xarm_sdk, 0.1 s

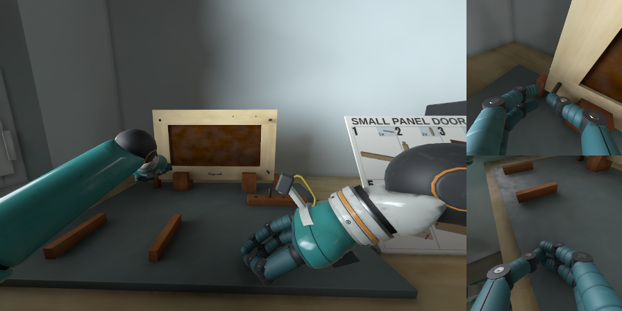R 416 -15 35, 30 70 -65, 92 -38 2, 0, tips 0 -7 144, 12 2 146, -12 2 143. L 686 288 85, 81 33 -48, 45 -88 15, 9, tips 0 11 143, 12 -15 147, -12 -15 147. Base. Head 3 10. Camera 199 4 237, 98 5 -18, 5 -100 0
right.set_servo_cartesian([416.1, -15.5, 35.2, 178.5, -49.5, 68.7])
right.set_gripper_position(0)
right.move_thumb(0.0, -6.5, 143.8)
right.move_index(11.5, 1.7, 146.1)
right.move_middle(-11.5, 1.9, 142.8)
left.set_servo_cartesian([686.4, 288.2, 85.1, 162.8, -59.7, 42.0])
left.set_gripper_position(61)
left.move_thumb(0.0, 11.4, 143.5)
left.move_index(11.5, -14.8, 146.6)
left.move_middle(-11.5, -14.7, 146.7)
base.move(0.0, 0.0, 0.0)
head.move(2.8, 10.3)

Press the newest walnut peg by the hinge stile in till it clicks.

right.set_servo_cartesian([413.5, -16.4, 19.0, 179.9, -48.1, 67.6])
right.move_thumb(0.0, -5.6, 143.7)
right.move_index(11.5, 2.1, 145.9)
right.move_middle(-11.5, 3.8, 146.3)
left.set_servo_cartesian([694.4, 289.1, 83.1, 162.8, -59.7, 42.0])
left.set_gripper_position(106)
left.move_thumb(0.0, 18.0, 146.6)
left.move_index(11.5, -15.3, 146.1)
left.move_middle(-11.5, -14.4, 146.9)
base.move(0.2, 0.1, 0.0)
head.move(2.7, 10.3)
